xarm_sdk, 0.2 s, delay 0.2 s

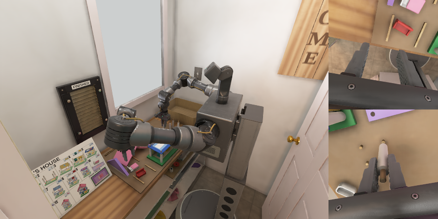R 519 -146 130, 0 0 -100, 99 -11 0, 17. L 448 369 242, 0 -1 -100, -11 -99 1, 46. Base. Camera -81 851 924, 45 -75 -48, -86 -51 -1
right.set_servo_cartesian([518.8, -146.1, 130.3, 179.8, -0.2, 83.7])
right.set_gripper_position(131)
left.set_servo_cartesian([448.3, 368.7, 241.8, 179.7, 0.0, -6.0])
left.set_gripper_position(357)
base.move(0.0, 0.0, 0.0)

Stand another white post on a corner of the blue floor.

right.set_servo_cartesian([487.0, -105.8, 208.6, 180.0, -0.2, 83.7])
right.set_gripper_position(64)
left.set_servo_cartesian([447.9, 368.9, 241.8, 179.7, 0.0, -6.0])
